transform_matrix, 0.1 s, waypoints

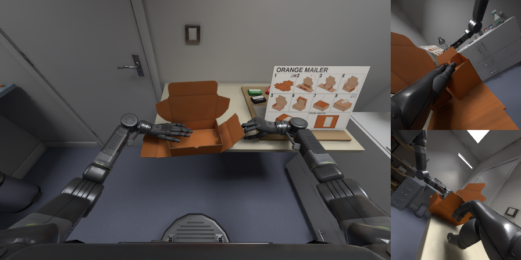R 476 -231 923, 6 72 -70, 6 69 72, 37, tips 15 21 124, 24 73 125, 6 73 125, -10 40 67, -21 39 59. L 460 104 879, -7 -47 -88, -6 88 -47, 30, tips 56 -104 74, 27 -144 97, 4 -154 102, -17 -142 101, -40 -122 86. Base. Camera 72 -1 1446, 64 0 -77, 0 -100 0
right matrix: -0.996 0.065 0.061 0.476 0.089 0.692 0.716 -0.231 0.004 0.718 -0.696 0.923; gripper: 0.037; thumb: 0.015 0.021 0.124; index: 0.024 0.073 0.125; middle: 0.006 0.073 0.125; ring: -0.010 0.040 0.067; little: -0.021 0.039 0.059
left matrix: -0.996 -0.063 -0.068 0.460 -0.024 0.880 -0.474 0.104 0.090 -0.470 -0.878 0.879; gripper: 0.030; thumb: 0.056 -0.104 0.074; index: 0.027 -0.144 0.097; middle: 0.004 -0.154 0.102; ring: -0.017 -0.142 0.101; little: -0.040 -0.122 0.086
base: 0.000 0.000 0.000

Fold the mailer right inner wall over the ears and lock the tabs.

right matrix: -1.000 0.000 0.002 0.482 0.001 0.667 0.745 -0.188 -0.001 0.745 -0.667 0.958; gripper: 0.036; thumb: 0.017 0.021 0.124
left matrix: -0.994 -0.071 -0.083 0.456 -0.023 0.880 -0.474 0.103 0.107 -0.469 -0.877 0.871; thumb: 0.057 -0.103 0.074; index: 0.027 -0.143 0.097; middle: 0.004 -0.153 0.102; ring: -0.018 -0.145 0.097; little: -0.040 -0.123 0.086
base: 0.001 0.000 0.000
